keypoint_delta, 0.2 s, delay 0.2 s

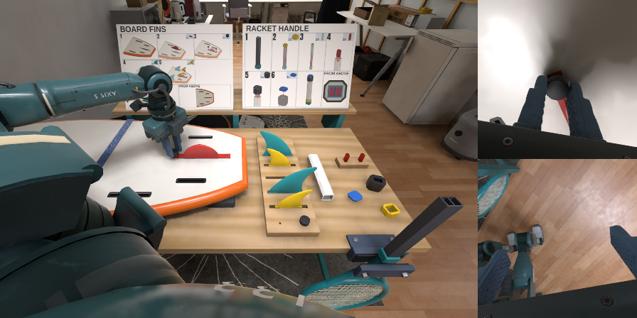R 572 177 -39, 0 100 0, 78 0 -63, 110. L -194 407 475, 0 100 0, 55 0 83, 23. Base. Head 39 43. Camera 504, 0 68 73, 100 0 0

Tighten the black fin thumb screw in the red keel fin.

R500500500 L499501500508500467492500533 B500500500
